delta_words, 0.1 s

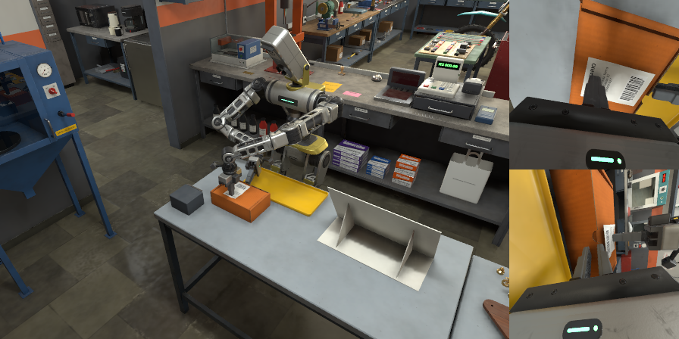R -60 1010 1391, -35 36 -87, -13 -93 -33, 13. L -136 994 1282, 0 100 0, 60 0 80, 0. Base. Camera 1883, -2 56 83, 100 3 0

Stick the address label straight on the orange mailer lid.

R left 1 down 1 tipaway 0 L right 3 down 6 away 3 tipaway 0 open 1 B500500500
